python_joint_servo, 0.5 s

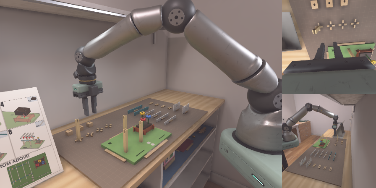R joints 10 46 -21 72 16 64 16, 626 -235 942, -1 0 -100, -74 -67 1, 26. Torso joints 502. Base. Camera 521 447 1202, -15 -95 -27, -99 15 0
arm.servo_j([0.171, 0.811, -0.362, 1.260, 0.282, 1.125, 0.282])
arm.gripper.move(0.026)
torso.move(0.502)
base.move(0.000, 0.000, 0.000)

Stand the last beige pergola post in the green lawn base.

arm.servo_j([0.197, 0.981, -0.344, 0.948, 0.296, 1.251, 0.346])
